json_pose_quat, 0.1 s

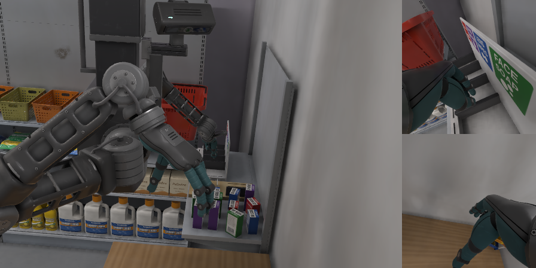R 174 -491 564, 1 0 -100, 87 -49 1, 96, tips 15 -12 123, 21 106 124, 4 106 125, -13 107 122. L 377 678 92, 19 1 -98, -5 -100 -2, 3, tips 15 -38 124, 24 -55 125, 6 -56 126, -10 -40 66. Base. Camera 152 -1132 953, 8 92 -38, 100 -6 7
{"right": {"position": [0.174, -0.491, 0.564], "rotation": [0.003, 0.865, 0.503, 0.003], "gripper": 0.096, "thumb": [0.015, -0.012, 0.123], "index": [0.021, 0.106, 0.124], "middle": [0.004, 0.106, 0.125], "ring": [-0.013, 0.107, 0.122]}, "left": {"position": [0.377, 0.678, 0.092], "rotation": [0.007, -0.995, 0.028, -0.095], "gripper": 0.003, "thumb": [0.015, -0.038, 0.124], "index": [0.024, -0.055, 0.125], "middle": [0.006, -0.056, 0.126], "ring": [-0.010, -0.040, 0.066]}, "base": [0.000, 0.000, 0.000]}

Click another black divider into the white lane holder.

{"left": {"position": [0.376, 0.675, 0.090], "rotation": [0.038, -0.995, 0.031, -0.088], "index": [0.024, -0.056, 0.125]}}
